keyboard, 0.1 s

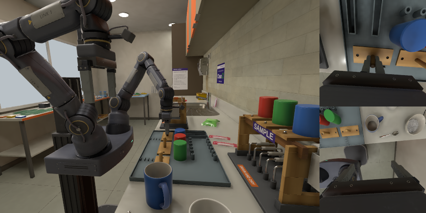R -157 38 408, 0 100 0, -13 0 -99, 110. L 35 301 836, 0 100 0, -13 0 -99, 13. Base. Camera 341, -1 18 98, 100 3 0

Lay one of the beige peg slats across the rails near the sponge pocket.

L> r15 x13
